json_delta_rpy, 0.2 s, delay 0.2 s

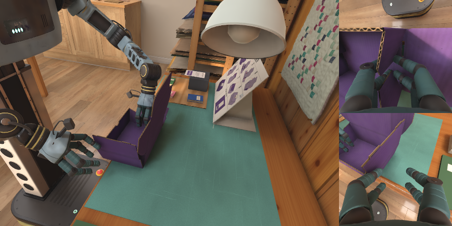R 369 -182 798, 67 33 -67, 46 -89 2, 46, tips 19 -33 131, 19 30 131, -19 30 131, -19 -30 131. L 429 103 720, -1 -37 -93, 3 93 -37, 0, tips 18 2 129, 19 -12 133, -19 -12 131, -19 2 129. Base. Camera 642 -495 1246, -14 79 -59, 97 22 7

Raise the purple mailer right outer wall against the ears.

{"right": {"position": {"x": 24.2, "y": 13.5, "z": 10.8}, "rotation": {"roll": 0.4, "pitch": 2.8, "yaw": 0.7}, "grip": 0.51}, "left": {"rotation": {"roll": -0.1, "pitch": 0.6, "yaw": -0.4}}}
